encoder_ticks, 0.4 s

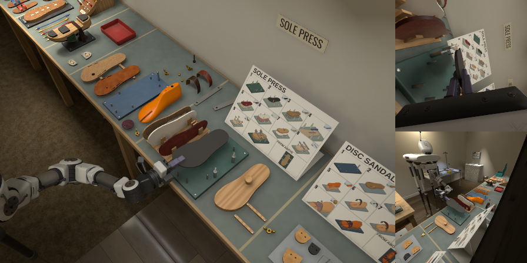R joints -34 47 84 121 23 -81 32, 808 -204 971, 99 -1 -16, 16 -9 98, 6. Torso joints 640. Base. Camera 415 -735 2043, 40 44 -80, 73 -68 -1
1665,2582,3004,3421,2307,1125,2407,6,640,0,0,2048

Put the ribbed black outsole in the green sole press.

1680,2543,3024,3384,2364,1153,2334,0,640,0,0,2048
